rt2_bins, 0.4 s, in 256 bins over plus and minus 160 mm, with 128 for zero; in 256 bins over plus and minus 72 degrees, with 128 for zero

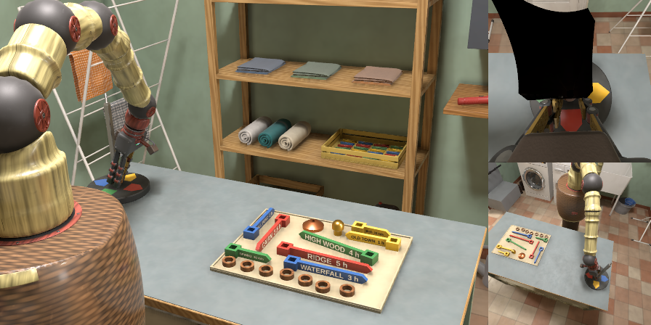R 795 160 870, 10 42 -90, 97 -25 -1, 31. Base. Camera -784 -541 1619, 90 17 -39, 17 -99 -4

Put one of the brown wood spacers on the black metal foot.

0 128 127 128 128 128 128 167 128 128 128
